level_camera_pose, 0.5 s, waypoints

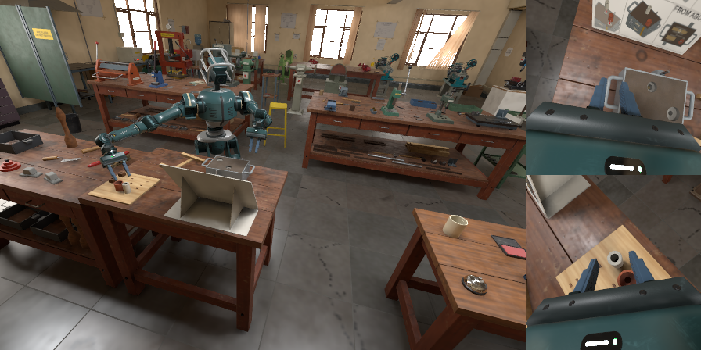R -692 685 1052, 49 74 -45, -67 0 -74, 54. L -21 575 1210, -15 82 -55, -97 -1 24, 24. Base. Camera 788, 3 52 86, 100 -6 0
R327671513549574455433500426054 L495644552485582445403499524024 B500500500

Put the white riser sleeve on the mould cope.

R329673511542575449423501436054
